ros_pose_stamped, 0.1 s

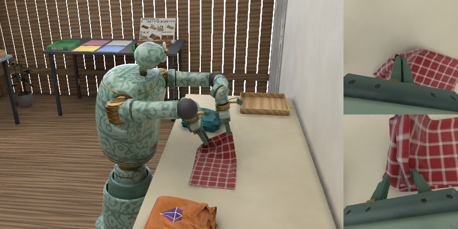R 422 56 59, 49 9 -87, 26 -97 5, 52. L 536 57 127, 23 5 -97, 25 -97 1, 2. Base. Camera 857 -1534 919, -33 85 -40, 94 35 -3
right_pose: {position: {x: 0.4217, y: 0.0558, z: 0.0588}, orientation: {x: -0.957, y: -0.132, z: -0.259, w: 0.012}}
right_gripper: {position: 0.0521}
left_pose: {position: {x: 0.5361, y: 0.0570, z: 0.1267}, orientation: {x: -0.985, y: -0.126, z: -0.118, w: 0.009}}
left_gripper: {position: 0.0020}
base: {forward: 0.0000, left: 0.0000, turn_left: 0.000}

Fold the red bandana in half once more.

right_pose: {position: {x: 0.4211, y: 0.0534, z: 0.0587}, orientation: {x: -0.957, y: -0.127, z: -0.259, w: 0.011}}
right_gripper: {position: 0.0631}
left_pose: {position: {x: 0.5360, y: 0.0570, z: 0.1268}, orientation: {x: -0.985, y: -0.126, z: -0.118, w: 0.008}}
left_gripper: {position: 0.0000}
